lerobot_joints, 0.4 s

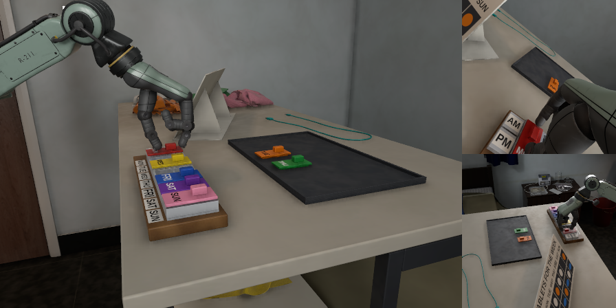R joints 19 -12 125 15 -80 -23, 466 -59 60, 0 0 -100, 99 10 0, 18, tips 20 30 149, 20 82 150, 8 53 90, -13 49 80. Torso joints 699. Base. Camera 448 -745 230, 20 94 -29, 98 -22 -3
{"j1.pos": 18.9, "j2.pos": -11.7, "j3.pos": 125.5, "j4.pos": 14.8, "j5.pos": -79.8, "j6.pos": -23.0, "grip.pos": 16, "thumb_x.pos": 19.5, "thumb_y.pos": 29.8, "thumb_z.pos": 148.5, "index_x.pos": 20.4, "index_y.pos": 81.8, "index_z.pos": 150.2, "middle_x.pos": 7.7, "middle_y.pos": 52.8, "middle_z.pos": 89.8, "ring_x.pos": -13.5, "ring_y.pos": 48.6, "ring_z.pos": 79.8, "t1.pos": 699.2, "forward.pos": 0.0, "left.pos": 0.0, "turn_left.pos": 0.0}

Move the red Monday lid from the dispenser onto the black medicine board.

{"j1.pos": 18.9, "j2.pos": -11.7, "j3.pos": 125.4, "j4.pos": 14.8, "j5.pos": -79.8, "j6.pos": -23.0, "grip.pos": 7, "thumb_x.pos": 19.6, "thumb_y.pos": 36.9, "thumb_z.pos": 148.6, "index_x.pos": 20.9, "index_y.pos": 74.2, "index_z.pos": 150.3, "middle_x.pos": 7.6, "middle_y.pos": 52.7, "middle_z.pos": 90.0, "ring_x.pos": -13.5, "ring_y.pos": 48.5, "ring_z.pos": 79.9, "t1.pos": 699.2, "forward.pos": 0.0, "left.pos": 0.0, "turn_left.pos": 0.0}
